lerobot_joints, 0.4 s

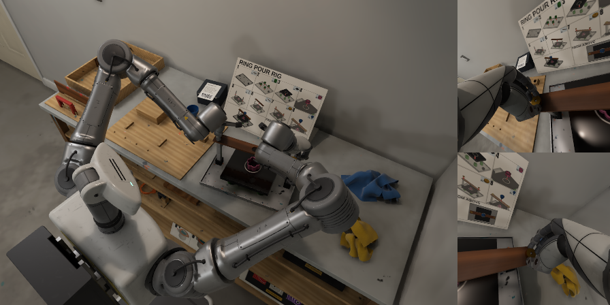R joints 120 61 -117 119 71 -64 109, 664 -195 1041, 0 1 -100, 93 -38 0, 16, tips 16 36 134, 26 70 135, 6 66 134, -11 44 68. L joints 122 47 -106 125 86 -85 138, 583 93 1041, -1 1 -100, -76 -66 0, 16, tips 16 -36 133, 25 -70 135, 6 -67 134, -10 -43 68. Torso joints 647. Base. Camera -76 -501 2002, 49 41 -77, 63 -77 0
{"right_j1.pos": 119.8, "right_j2.pos": 60.8, "right_j3.pos": -117.1, "right_j4.pos": 119.3, "right_j5.pos": 71.5, "right_j6.pos": -64.3, "right_j7.pos": 108.6, "right_grip.pos": 16, "right_thumb_x.pos": 16.1, "right_thumb_y.pos": 35.6, "right_thumb_z.pos": 133.6, "right_index_x.pos": 25.9, "right_index_y.pos": 70.2, "right_index_z.pos": 135.3, "right_middle_x.pos": 5.9, "right_middle_y.pos": 66.0, "right_middle_z.pos": 134.0, "right_ring_x.pos": -10.5, "right_ring_y.pos": 43.5, "right_ring_z.pos": 67.6, "left_j1.pos": 121.7, "left_j2.pos": 47.1, "left_j3.pos": -106.1, "left_j4.pos": 124.8, "left_j5.pos": 86.0, "left_j6.pos": -84.7, "left_j7.pos": 137.8, "left_grip.pos": 16, "left_thumb_x.pos": 16.3, "left_thumb_y.pos": -36.3, "left_thumb_z.pos": 133.2, "left_index_x.pos": 25.0, "left_index_y.pos": -70.0, "left_index_z.pos": 135.3, "left_middle_x.pos": 5.9, "left_middle_y.pos": -67.4, "left_middle_z.pos": 134.1, "left_ring_x.pos": -10.3, "left_ring_y.pos": -43.3, "left_ring_z.pos": 67.7, "t1.pos": 647.3, "forward.pos": 0.0, "left.pos": 0.0, "turn_left.pos": 0.0}

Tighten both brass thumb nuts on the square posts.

{"right_j1.pos": 121.3, "right_j2.pos": 45.5, "right_j3.pos": -116.0, "right_j4.pos": 103.4, "right_j5.pos": 98.1, "right_j6.pos": -88.1, "right_j7.pos": 143.2, "right_grip.pos": 0, "right_thumb_x.pos": 16.2, "right_thumb_y.pos": 48.3, "right_thumb_z.pos": 129.5, "right_index_x.pos": 24.0, "right_index_y.pos": 60.8, "right_index_z.pos": 132.3, "right_middle_x.pos": 7.0, "right_middle_y.pos": 62.7, "right_middle_z.pos": 132.9, "right_ring_x.pos": -10.5, "right_ring_y.pos": 44.4, "right_ring_z.pos": 62.7, "left_j1.pos": 115.4, "left_j2.pos": 62.5, "left_j3.pos": -106.2, "left_j4.pos": 132.2, "left_j5.pos": 64.5, "left_j6.pos": -58.1, "left_j7.pos": 93.8, "left_grip.pos": 1, "left_thumb_x.pos": 16.3, "left_thumb_y.pos": -51.9, "left_thumb_z.pos": 128.2, "left_index_x.pos": 23.6, "left_index_y.pos": -57.0, "left_index_z.pos": 131.5, "left_middle_x.pos": 5.9, "left_middle_y.pos": -60.9, "left_middle_z.pos": 131.6, "left_ring_x.pos": -10.3, "left_ring_y.pos": -43.9, "left_ring_z.pos": 62.7, "t1.pos": 646.7, "forward.pos": 0.1, "left.pos": 0.0, "turn_left.pos": 0.0}
